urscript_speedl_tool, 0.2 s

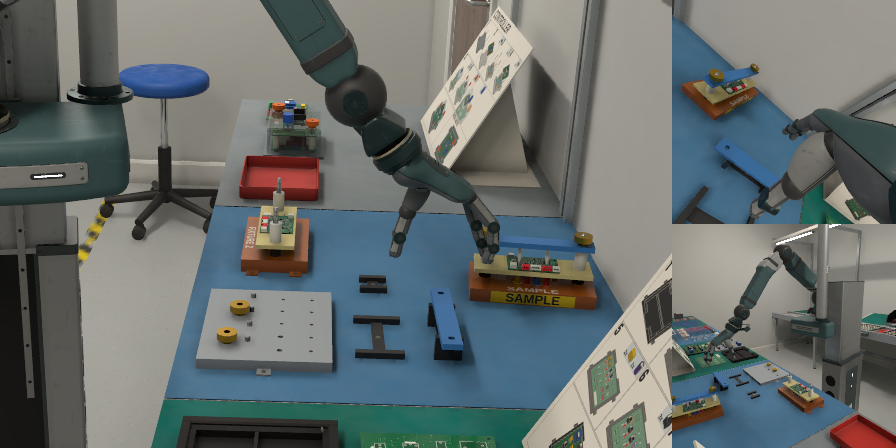R 159 548 1339, 3 100 0, 100 -3 -3, 96, tips 16 -12 123, 24 104 125, 6 106 125. Base. Camera 679, 1 36 93, 100 -4 0

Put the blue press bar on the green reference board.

speedl(in_tool([0.000, 0.000, 0.000, 0.00, 0.00, 0.00]), a=5)
rq_move(0)
set_thumb([0.000, 0.000, 0.000])
set_index([0.000, 0.000, 0.000])
set_middle([0.000, 0.000, 0.000])
set_base([0.127, 0.001, 0.05])
